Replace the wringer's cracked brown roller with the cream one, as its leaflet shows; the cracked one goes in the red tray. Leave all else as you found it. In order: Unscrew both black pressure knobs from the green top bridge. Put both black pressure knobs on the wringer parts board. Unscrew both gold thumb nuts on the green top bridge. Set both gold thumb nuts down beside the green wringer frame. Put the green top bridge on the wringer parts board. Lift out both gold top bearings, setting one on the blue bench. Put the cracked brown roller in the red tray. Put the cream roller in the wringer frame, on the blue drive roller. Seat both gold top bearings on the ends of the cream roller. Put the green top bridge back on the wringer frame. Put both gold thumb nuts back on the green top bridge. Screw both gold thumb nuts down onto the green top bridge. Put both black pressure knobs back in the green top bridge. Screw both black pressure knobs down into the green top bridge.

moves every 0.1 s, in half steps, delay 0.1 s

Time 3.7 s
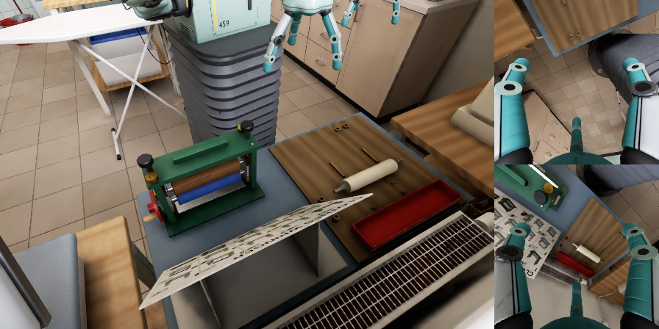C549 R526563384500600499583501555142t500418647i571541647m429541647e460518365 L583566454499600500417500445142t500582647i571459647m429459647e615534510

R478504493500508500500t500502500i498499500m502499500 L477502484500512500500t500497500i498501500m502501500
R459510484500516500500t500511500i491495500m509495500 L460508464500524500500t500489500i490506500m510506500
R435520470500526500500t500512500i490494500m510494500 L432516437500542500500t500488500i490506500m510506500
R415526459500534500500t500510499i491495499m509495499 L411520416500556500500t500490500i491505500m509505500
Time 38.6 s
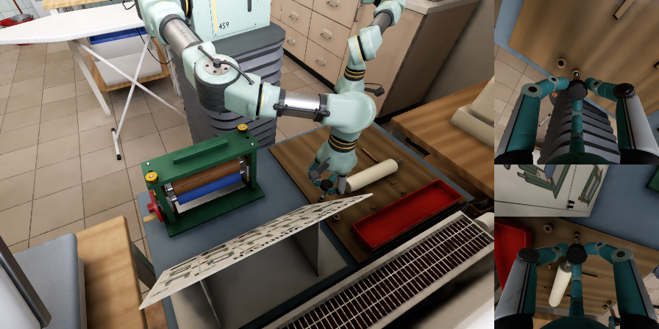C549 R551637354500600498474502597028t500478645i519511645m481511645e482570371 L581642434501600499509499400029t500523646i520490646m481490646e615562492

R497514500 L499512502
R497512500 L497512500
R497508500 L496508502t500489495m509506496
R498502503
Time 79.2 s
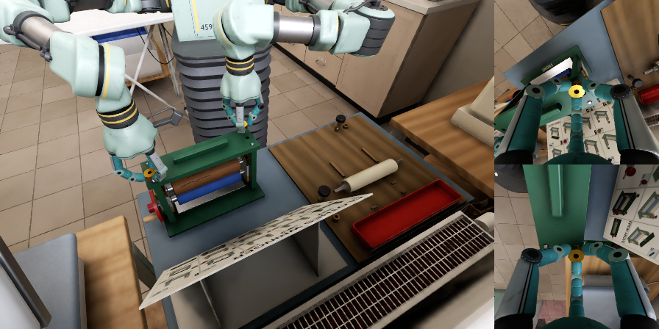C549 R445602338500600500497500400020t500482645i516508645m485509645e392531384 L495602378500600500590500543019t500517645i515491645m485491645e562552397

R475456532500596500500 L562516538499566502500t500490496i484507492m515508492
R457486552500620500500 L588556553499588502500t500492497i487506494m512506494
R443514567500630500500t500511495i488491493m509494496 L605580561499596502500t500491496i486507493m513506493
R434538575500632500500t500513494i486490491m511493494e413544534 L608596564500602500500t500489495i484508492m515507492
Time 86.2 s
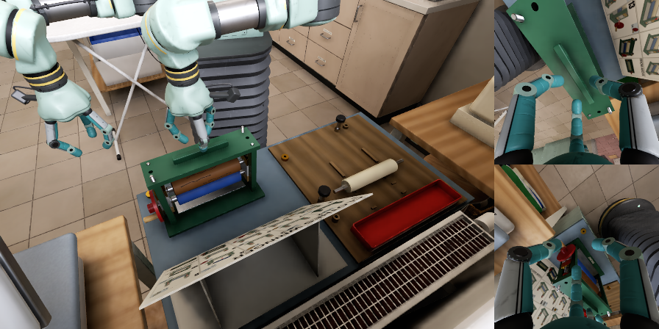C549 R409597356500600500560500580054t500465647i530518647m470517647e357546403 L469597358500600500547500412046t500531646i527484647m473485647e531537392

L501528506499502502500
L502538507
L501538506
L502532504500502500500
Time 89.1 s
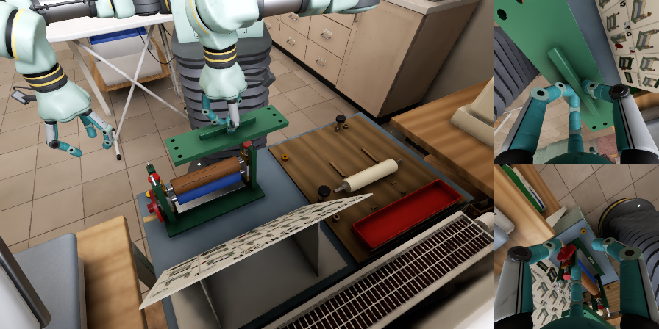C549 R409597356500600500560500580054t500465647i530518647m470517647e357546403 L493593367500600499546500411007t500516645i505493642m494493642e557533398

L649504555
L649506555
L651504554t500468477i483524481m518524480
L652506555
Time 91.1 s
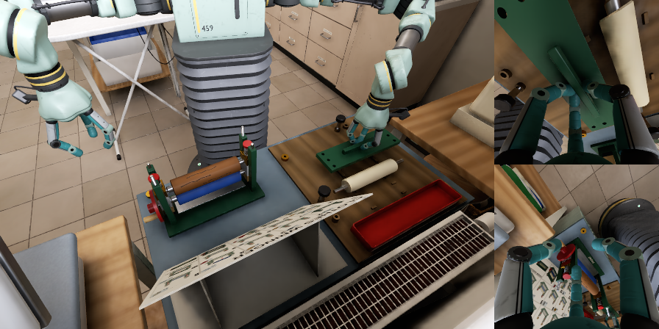C549 R409597356500600500560500580054t500465647i530518647m470517647e357546403 L588646400499600500545501411007t500517645i505493642m495493643e617559458

L498530503
L498514503
R498498503
Li474519474
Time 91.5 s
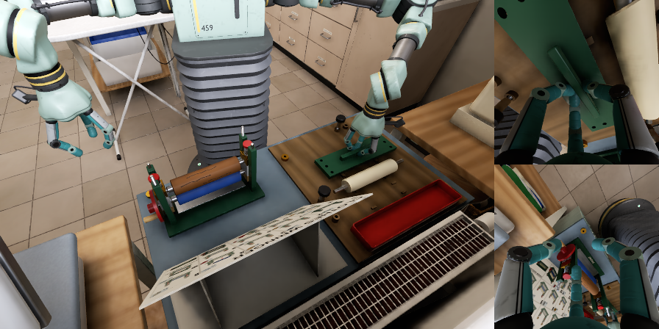C549 R409597356500600500560500580054t500465647i530518647m470517647e357546403 L588650400500600500545500411007t500517645i505493642m495493643e617560457

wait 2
Rt500493500i506503500m494504500 L499500502t500483492i485511489m515511489
L499498502t500501500i499500500m501500500
Lt500501500i501499500m499499500
L499498502t500502500i502499500m498499500
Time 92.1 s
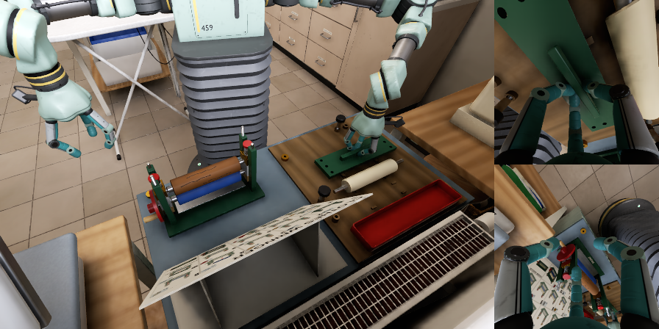C549 R409597356500600500560500580065t500459647i535520647m466520647e357546403 L588650400500600500545500411010t500519646i506492643m494492643e617560457

L499498502t500503499i503499499m497499499
L499490502t500508500i509496501m490496501
L499472502t500518500i522491502m478491502
L497450500500498500500t500520501i525489503m474489503
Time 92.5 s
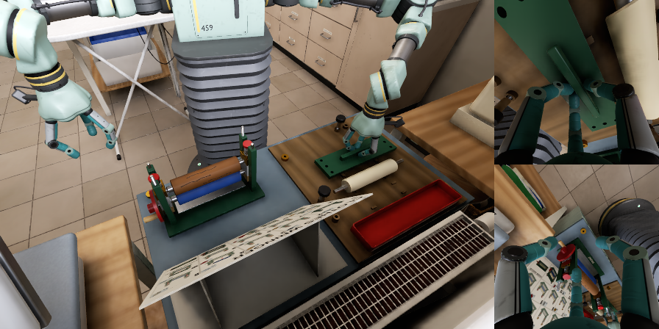C549 R409597356500600500560500580067t500458647i536521647m464521647e357546403 L588650400500600500545500411023t500525646i512489643m487489644e617560457

L478432496500484500500t500513500
L451420488500470500500i510495501
L414420476500452500500t500501500
L383422465500442500500i502499501
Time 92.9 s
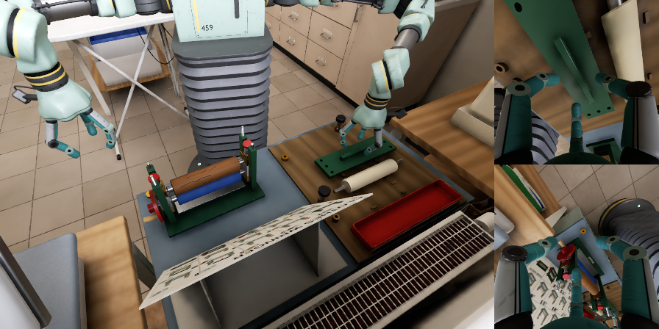C549 R409597356500600500560500580067t500458647i536521647m464521647e357546403 L583639398500600499554500416065t500541646i534480646m465480646e617556455

L364424460500438500500e458480394
R502498501 L356426457502436501500
R515500497498506499500 L355424458502434501500
R532500492498512499500 L355424458502434501500
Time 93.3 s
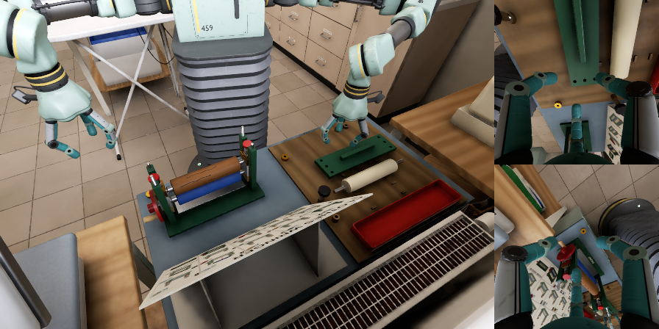C549 R409597356500600500560500580067t500458647i536521647m464521647e358546403 L561626391500600499580500441067t500541646i536479647m465479646e609553437

R551504487500518500500 L357426459500434500500
R563504481500524500500 L357426459500434500500
R578508477500528500500 L357426459500434500500
R589508473500532500500 L355426458500434503500
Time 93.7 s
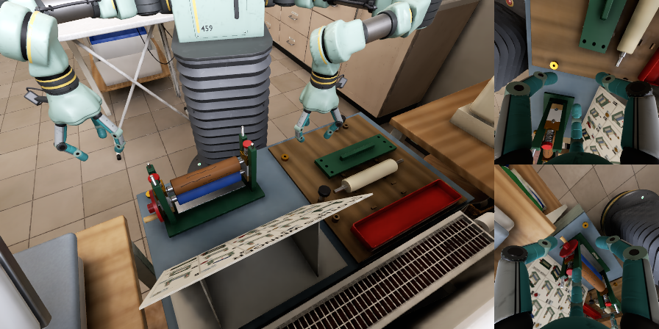C549 R418598353500600500568500573067t500458647i536521647m464521647e365548397 L537614384501600500597499476067t500541646i536479647m465479646e594550418

R595508473500534500500 L355426458500434503500
R592506473500534500500 L357428459499434502500
R585506475500530500500 L363434462500434500500
R574504479500526500500 L372448466500436500500
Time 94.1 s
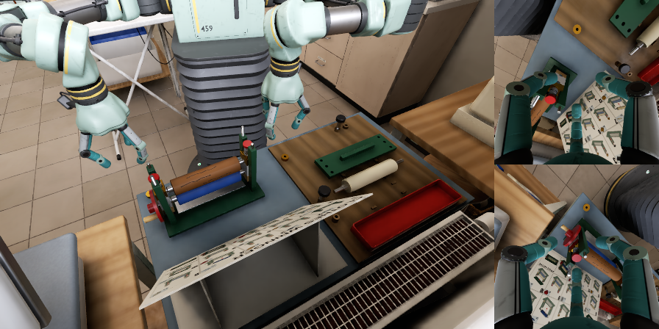C549 R433600347500600500581500558067t500458647i536521647m464521647e378549388 L512602376500600500599500514067t500541646i536479647m465479646e573545403

R562504482500522500500 L406484475499444502500
R548502487498518499500 L443516486499456502500
R533500493498512499500 L476526494499472502500
hold
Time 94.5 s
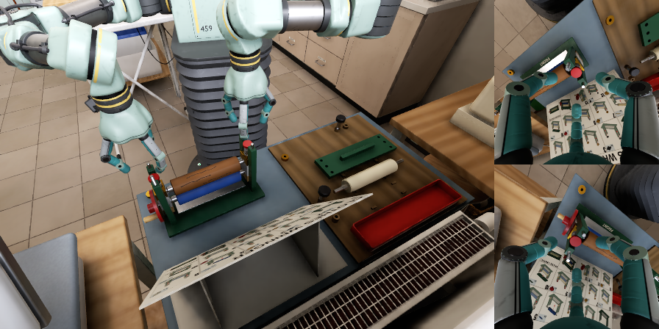C549 R443601344500600500588500547067t500458647i536521647m464521647e386551384 L496600371500600500590500544067t500541646i536479647m465479646e561547397

hold
hold
L500498503
hold
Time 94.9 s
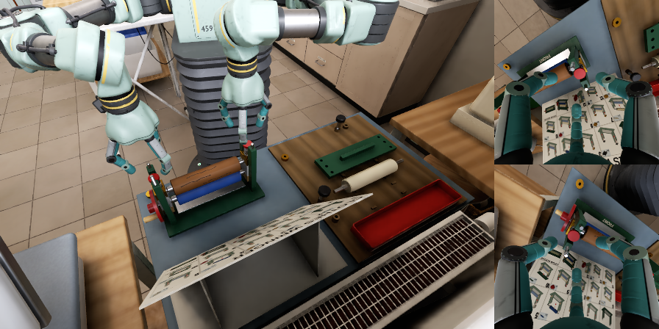C549 R445601344500600500589500546067t500458647i536521647m464521647e386551384 L496601371500600500588500548067t500541646i536479647m465479646e561548397

hold
R500522503499500502500 L502522501500502500500
R500546503 L500548500
R500576503 L500578500
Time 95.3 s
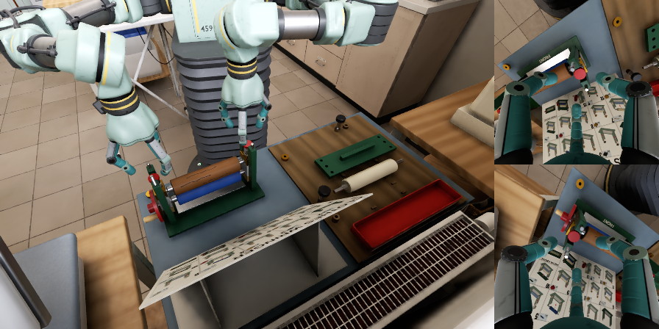C549 R444604344500600500589500546067t500458647i536521647m464521647e386553384 L496604371500600500588500547067t500541646i536479647m465479646e561550397

R499592502 L500592500500502500500
R500596503 L502596501
R500588503 L502586504
R500566503 L502566504
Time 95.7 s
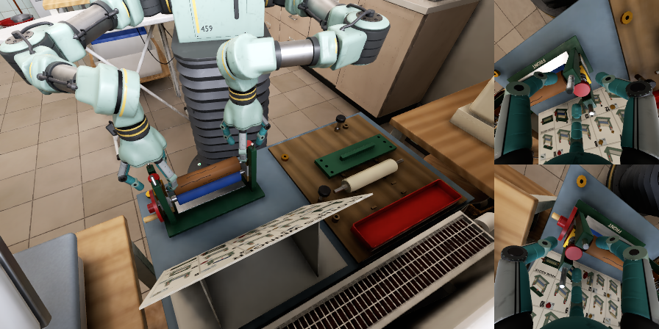C549 R444620344500600500589500546067t500458647i536521647m464521647e386562384 L496620371500600500589500546067t500541646i536479647m465479646e561561397

R500544503 L502544504
R500522503 L500522503
hold
hold
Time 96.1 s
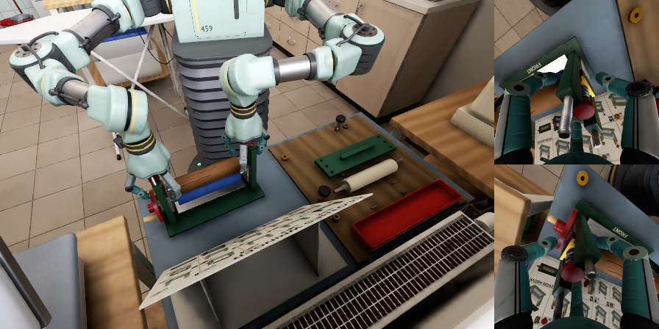C549 R444626344500600500589500546067t500458647i536521647m464521647e386566385 L496626371500600500589500546067t500541646i536479647m465479646e561565397

L502498501
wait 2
Rt500508500i492496500m507496500 Lt500492501i493505500m506504501
Rt500512500i489494500m510494500 Lt500488501i490507500m510506501
Rt500512500i489494500m510494500 Lt500488500i489507500m510506500
Rt500512500i489493500m511494500 Lt500486500i489506500m511506500
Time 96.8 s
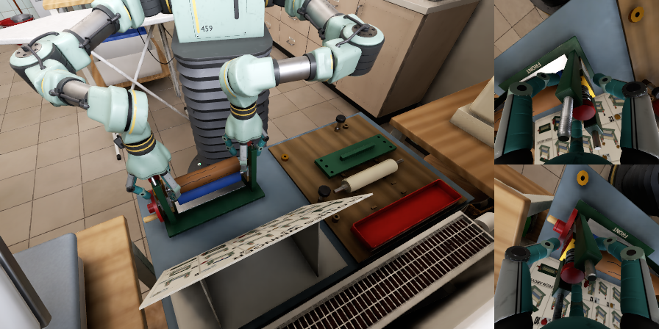C549 R444626344500600500589500546050t500467647i529517647m471517647e386566385 L496626371500600500589500546050t500532647i529484647m471483647e561565397

Rt500509500m508495500 Lt500493500i490505500m510506500
Rt500506498i491495496m508495497 Lt500494497i494503497m506504497
Rt500515493i481488489m517490490 Lt500485492i484511490m516509490
Rt500524486i472482480m527484481 Lt500476488i478515484m524514484
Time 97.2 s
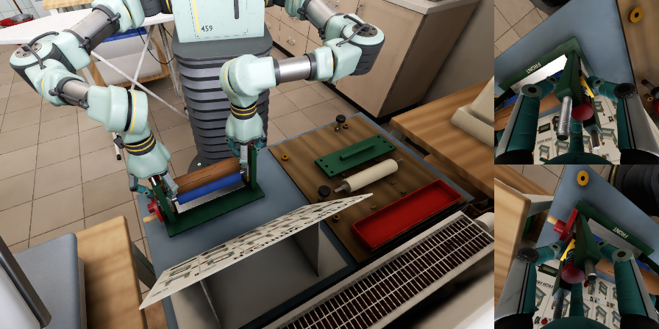C549 R444626344500600500589500546033t500473647i520513646m480512646e386566385 L496626371500600500589500546034t500527647i519487646m479487646e561565397

Rt500523488i480484486m523485485 Lt500481491i487511491m516512490
Rt500526486i486484489m523483483 Lt500478489i493512494m507512495
Rt500528486i495484494m508484492 Lt500475487i495514495m503514496
Rt500526487i495483494m506483493 Lt500474487i495515494m503515495
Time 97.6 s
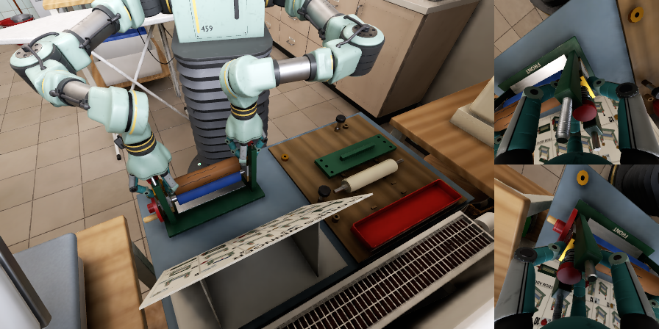C549 R444627344500600500589500546020t500474646i507512640m493512640e386566385 L496627371500600500589500546022t500527646i510489641m491488641e561565397

Ri496482494m505482493 Lt500472485i492518492m506517493
Li492518491m507518492
Rt500526486i497481493m504481492 Lt500474486m506518492
Li493519492m505518493
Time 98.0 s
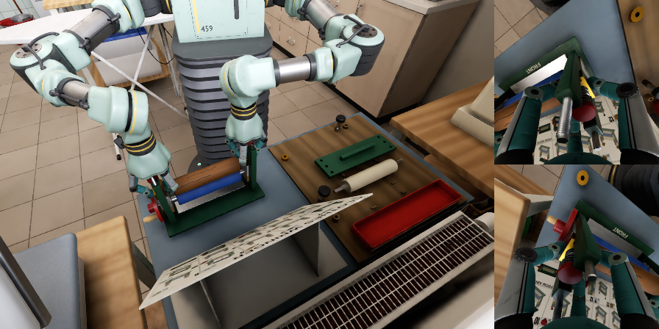C549 R444626344500600500589500546020t500473646i507511641m493511641e386566385 L496627371500600500589500546022t500527646i510489641m491489641e561565397

Ri499480494m503480493 L500496503
R499494502 Lt500473486i495519492m504519493
Rt500527486i500480495m502480493
Lt500474487i485514487m515513488
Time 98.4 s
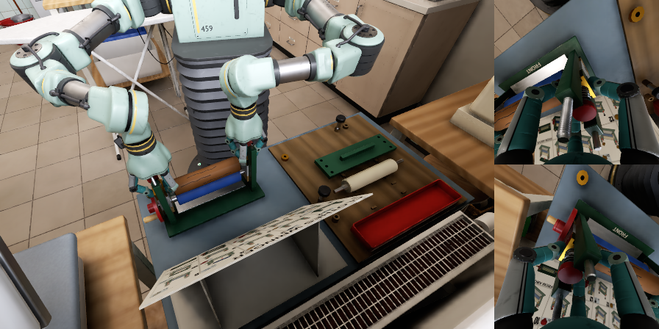C549 R444626344500600500589500546020t500473646i507511641m492511641e386566385 L496627371500600500589500546021t500528646i509490642m490490641e561565397

Ri501480495m500479494
Ri502479495
Lt500474487i486515488m509514491
Rt500528485i504479495m499478494
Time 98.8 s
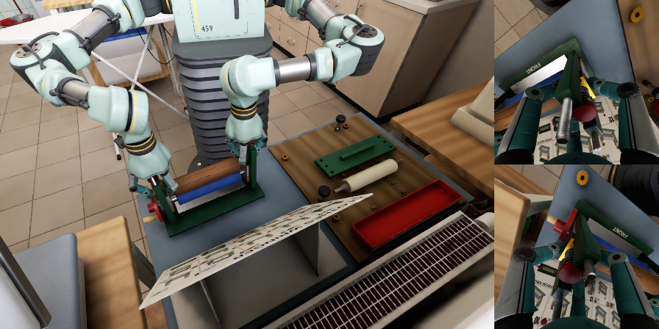C549 R444626344500600500589500546020t500473646i508510642m492510641e386566385 L496627371500600500589500546020t500527646i508489641m494489640e561565397

R498492503 L499492502
R498486503 L499486502m508515492
R498468503 L499468502
R499446502 L499448502
R499422502 L500426503
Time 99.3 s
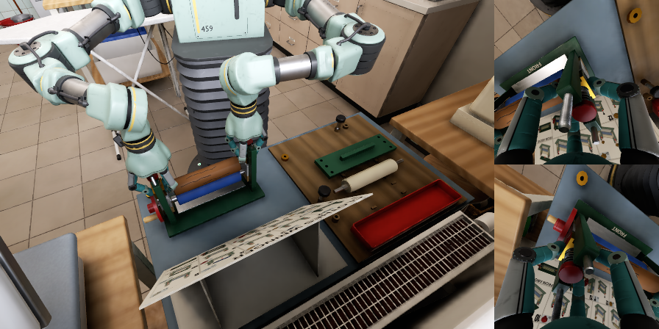C549 R444623344500600500589500546020t500472646i508510642m492510642e386564384 L496623371500600500589500546019t500527646i508489641m495489640e561563397

R499406502 L500412503i488516489m506516492
R499398502 L500404503
R496398502502498501500 L502404501
R484404508502490501500 L512408497500504500500
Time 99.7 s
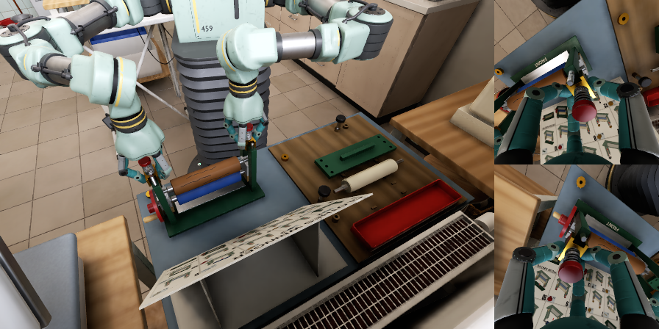C549 R444608344500600500589500546020t500471646i509509642m492509642e386554384 L496608371500600500589500546019t500527646i507489640m494489640e561553397

R468414515500480500500t500530484m498480494 L530424491500510500500
R439440526500472500500 L565464475500518500500i490517489m506517492
R416466533500468500500 L596508461500524500500
R399486538500466500500 L615554453500530500500
